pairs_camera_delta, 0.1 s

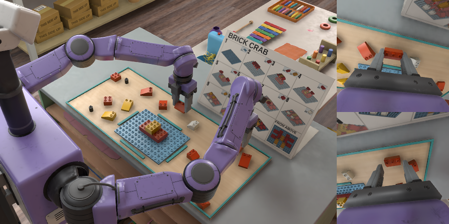R 232 88 1291, -1 73 68, 73 47 -49, 54. L 50 -27 1422, 0 73 68, 75 45 -48, 46. Base. Camera 1004, 0 -73 -68

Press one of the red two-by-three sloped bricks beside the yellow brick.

R: position x=+0 y=+0 z=+0 | L: position x=-22 y=+1 z=-53 rotation rx=+0.0 ry=-18.2 rz=-17.1 grip=-10
